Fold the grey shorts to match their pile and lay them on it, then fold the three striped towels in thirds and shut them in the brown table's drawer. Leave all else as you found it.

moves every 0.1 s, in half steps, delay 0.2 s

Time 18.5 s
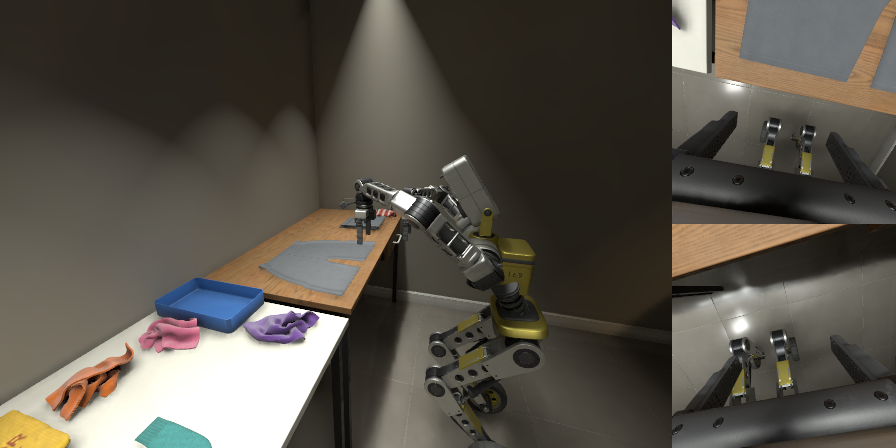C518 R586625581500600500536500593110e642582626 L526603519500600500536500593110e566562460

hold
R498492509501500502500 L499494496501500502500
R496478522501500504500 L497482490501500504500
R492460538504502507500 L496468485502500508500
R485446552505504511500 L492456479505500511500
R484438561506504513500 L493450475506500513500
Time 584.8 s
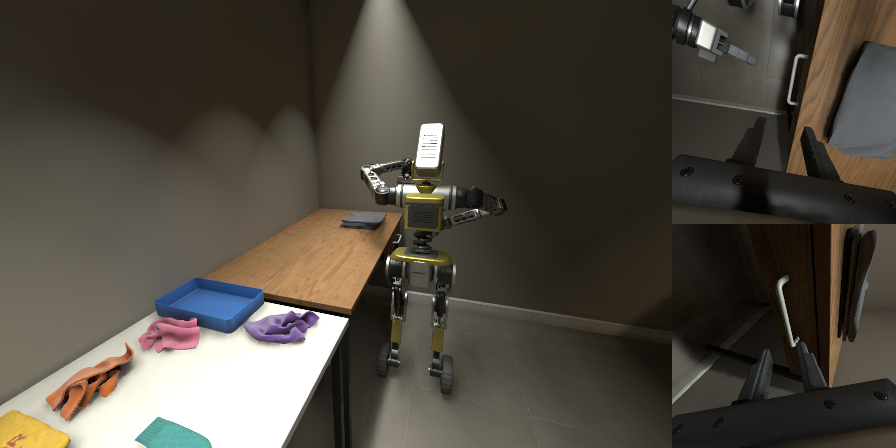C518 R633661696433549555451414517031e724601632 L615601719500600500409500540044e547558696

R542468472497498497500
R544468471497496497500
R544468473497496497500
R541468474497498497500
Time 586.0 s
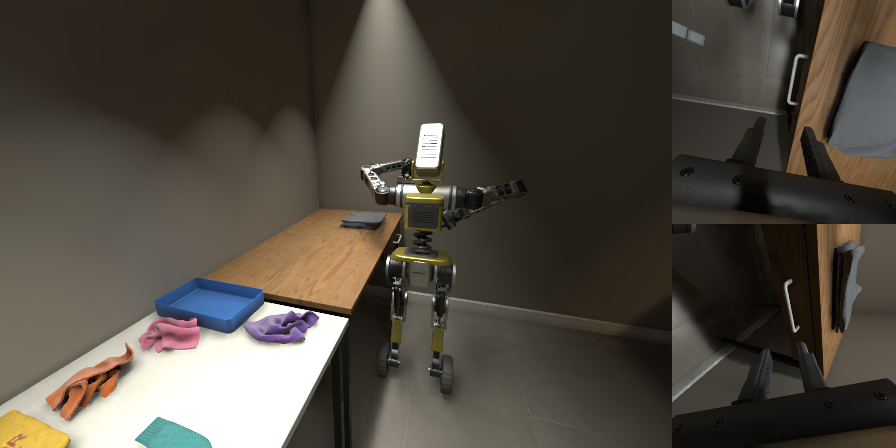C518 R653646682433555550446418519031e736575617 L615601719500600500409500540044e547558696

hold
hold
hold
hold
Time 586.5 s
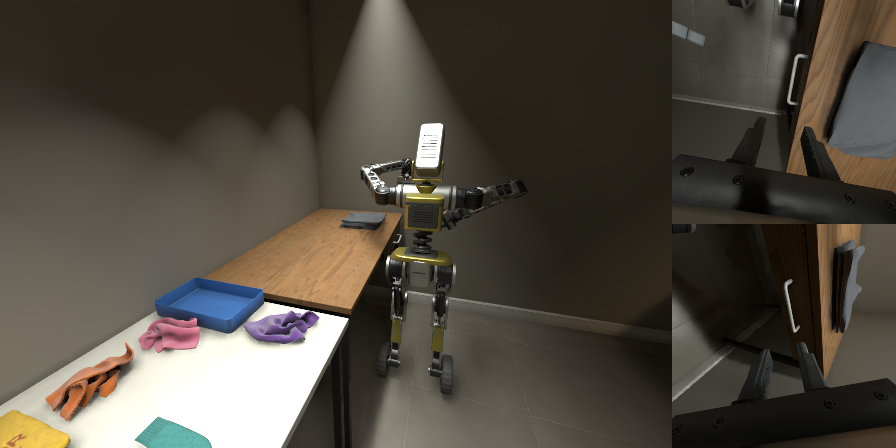C518 R652646682433555550446418519031e736575617 L615601719500600500409500540044e547558696

done
